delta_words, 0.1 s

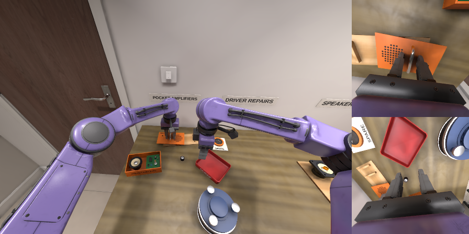R 110 416 306, 0 100 0, -13 0 -99, 40. L -32 513 484, 0 100 0, -100 0 4, 33. Base. Camera 1347, 0 61 79, 100 0 0

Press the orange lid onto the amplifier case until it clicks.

R right 0 L away 1 tipaway 0 B500500500
